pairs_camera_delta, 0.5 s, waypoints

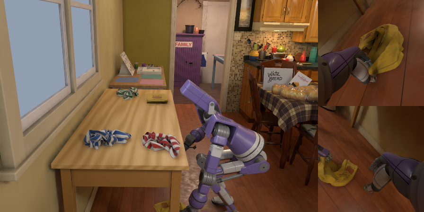R 165 475 2188, -2 95 30, -93 8 -35, 51, tips 15 13 124, 21 80 126, 4 80 126, -13 81 122. L 163 881 1991, -4 95 32, 71 25 -66, 34, tips 16 -25 124, 21 -73 125, 4 -75 125, -13 -72 122. Base. Camera 1450, 2 -95 -30

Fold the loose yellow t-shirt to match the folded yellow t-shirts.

R: position x=+0 y=+0 z=+0 grip=+1 thumb thumb_x=+0 thumb_y=+0 thumb_z=+0 index index_x=+0 index_y=+0 index_z=+0 ring ring_x=+0 ring_y=+0 ring_z=+0 | L: position x=+1 y=+2 z=-1 rotation rx=-0.4 ry=+0.1 rz=-0.2 grip=-22 thumb thumb_x=+1 thumb_y=-15 thumb_z=-3 index index_x=+0 index_y=+11 index_z=-1 middle middle_x=+0 middle_y=+7 middle_z=-1 ring ring_x=+0 ring_y=+6 ring_z=+0 | base forward=+0 left=+0 turn_left=+0.0
